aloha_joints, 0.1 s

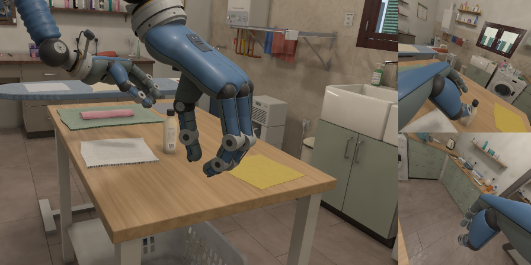R joints 125 35 49 101 80 82 -63, 729 -354 223, 0 0 -100, 54 -84 0, 29, tips 27 47 198, 37 102 200, 7 102 200, -22 102 194. L joints 126 16 18 111 17 51 29, 843 218 184, 64 -46 -62, -65 -76 -10, 44, tips 26 -39 198, 37 -110 200, 7 -110 199, -22 -111 193. Torso joints 300. Camera 423 -839 448, 48 82 -31, 87 -48 7
[2.208, 0.276, 0.316, 1.929, 0.299, 0.893, 0.498, 0.29, 0.026, -0.039, 0.198, 0.037, -0.110, 0.200, 0.007, -0.110, 0.199, -0.022, -0.111, 0.193, 2.185, 0.618, 0.854, 1.759, 1.400, 1.436, -1.102, 0.19, 0.027, 0.047, 0.198, 0.037, 0.102, 0.200, 0.007, 0.102, 0.200, -0.022, 0.102, 0.194, 0.300]

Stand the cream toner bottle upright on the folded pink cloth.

[2.199, 0.271, 0.318, 1.917, 0.299, 0.889, 0.498, 0.30, 0.026, -0.038, 0.198, 0.037, -0.112, 0.200, 0.007, -0.111, 0.199, -0.022, -0.112, 0.193, 2.185, 0.617, 0.855, 1.758, 1.400, 1.436, -1.103, 0.19, 0.026, 0.048, 0.199, 0.037, 0.102, 0.200, 0.007, 0.102, 0.199, -0.022, 0.102, 0.194, 0.300]
